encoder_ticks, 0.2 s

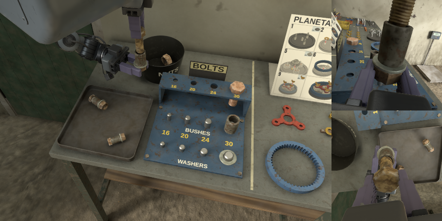R joints 88 -12 -111 105 -71 -7 -98, 255 96 337, 0 0 -100, -83 -56 0, 36. L joints 19 44 -102 77 37 48 41, 256 96 189, 26 -97 0, -97 -26 0, 35. Torso joints 747. Base. Camera -185 -409 804, 46 42 -78, 67 -74 1
3054,1913,789,3248,1244,1973,935,36,2269,2552,887,2927,2464,2598,2514,35,747,0,0,2048

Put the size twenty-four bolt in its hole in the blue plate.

3080,1948,815,3280,1227,1993,964,23,2269,2552,887,2929,2464,2597,2514,25,747,0,0,2048
